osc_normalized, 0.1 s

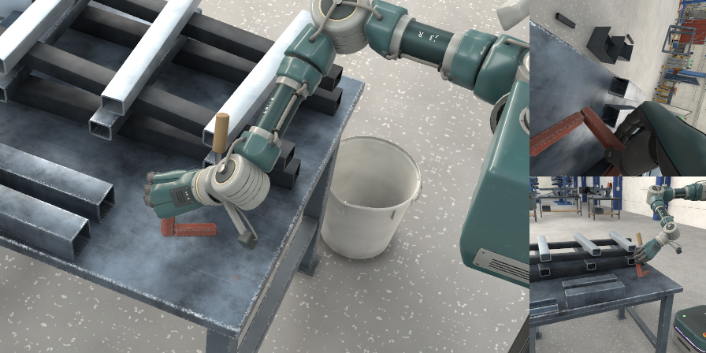R 602 -6 783, 42 -66 -62, 71 67 -23, 13, tips 19 32 124, 15 62 125, 4 58 125, -12 54 120, -27 57 109. Camera 158 906 1923, 20 -66 -73, -92 -37 9

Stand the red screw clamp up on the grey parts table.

[-0.009, -0.019, 0.001, -0.057, -0.087, -0.039, 1.00, 0.000, 0.000, 0.000, 0.000, 0.000, 0.000, 0.000, 0.000, 0.000, 0.000, 0.000, 0.000, 0.000, 0.000, 0.000]
